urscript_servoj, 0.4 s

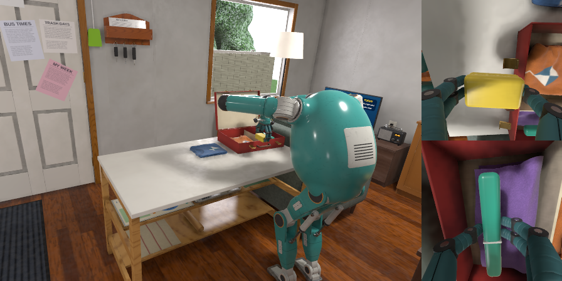R joints 104 29 -84 60 86 -82 -41, 597 -57 57, 0 -10 -99, -9 99 -10, 26, tips 0 -22 145, 12 21 147, -12 21 146. L joints 93 62 -67 130 -95 90 92, 375 132 134, 0 0 -100, 100 6 0, 88, tips 0 56 145, 12 -49 146, -12 -49 147. Torso joints 407. Base. Camera -975 1093 684, 86 -38 -34, -39 -92 6
servoj([1.8191, 0.5098, -1.4615, 1.0478, 1.5092, -1.4246, -0.7220]) # right
rq_move(203) # right
set_thumb([0.000, -0.022, 0.145]) # right
set_index([0.012, 0.021, 0.147]) # right
set_middle([-0.012, 0.021, 0.146]) # right
servoj([1.6220, 1.0824, -1.1774, 2.2696, -1.6568, 1.5643, 1.6028]) # left
rq_move(78) # left
set_thumb([0.000, 0.056, 0.145]) # left
set_index([0.012, -0.049, 0.146]) # left
set_middle([-0.012, -0.049, 0.147]) # left
set_torso([0.407])
set_base([0.000, 0.000, 0.0000])

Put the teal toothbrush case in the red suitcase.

servoj([1.8030, 0.4994, -1.4642, 1.0324, 1.4987, -1.4097, -0.7279]) # right
rq_move(233) # right
set_thumb([0.000, -0.014, 0.143]) # right
set_index([0.012, 0.017, 0.145]) # right
set_middle([-0.012, 0.015, 0.144]) # right
servoj([1.6225, 1.0826, -1.1767, 2.2701, -1.6560, 1.5646, 1.6033]) # left
rq_move(108) # left
set_thumb([0.000, 0.038, 0.146]) # left
set_index([0.012, -0.034, 0.146]) # left
set_middle([-0.012, -0.035, 0.146]) # left
set_base([0.000, 0.000, -0.0005])
